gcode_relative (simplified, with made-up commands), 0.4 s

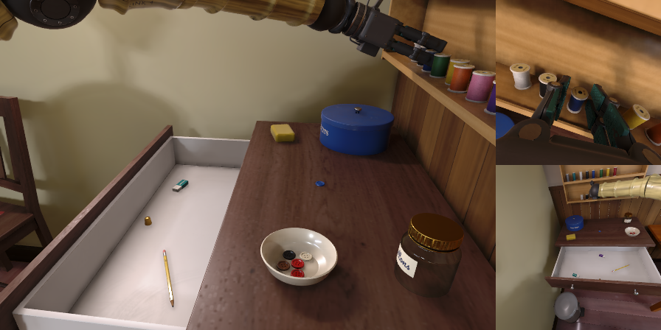R 1171 -540 1153, 73 -59 -35, -63 -78 0, 39. Camera 436 -906 1260, 54 71 -45, 80 -61 0

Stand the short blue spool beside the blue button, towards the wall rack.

G91 G1 X9.2 Y-8.2 Z-1.4
